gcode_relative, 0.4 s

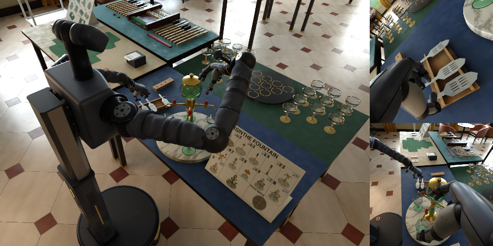R 430 -280 522, -42 27 -87, 54 84 0, 80, tips 15 -1 125, 24 94 125, 6 94 125, -10 41 66, -22 39 59. L 485 280 74, 0 0 -100, -97 23 0, 12, tips 18 -27 107, 18 -66 108, 6 -43 74, -10 -40 66, -22 -39 59. Base. Camera -286 -869 1193, 51 50 -70, 71 -70 2

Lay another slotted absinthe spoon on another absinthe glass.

T1 G91 G1 X0.0 Y0.0 Z0.0 A0.0 B0.0 C0.0 S80.5
T2 G91 G1 X-1.4 Y1.6 Z-24.4 A0.0 B0.0 C0.0 S12.9
